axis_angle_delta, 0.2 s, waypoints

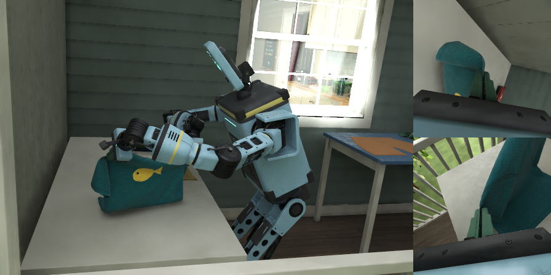R 373 86 976, 27 71 -65, 93 -36 -1, 2. L 699 266 1067, 38 -69 -61, 10 -63 77, 3. Base. Camera 723 1634 1514, -26 -93 -26, -97 25 8

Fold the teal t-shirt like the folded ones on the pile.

right position: -0.3 1.0 -1.1; rotation: -0.67 0.25 0.70 1.1; gripper: 0.0
left position: -0.4 1.3 -1.3; rotation: -0.45 0.11 -0.88 1.7; gripper: 0.2
base: 0.0 0.0 0.0
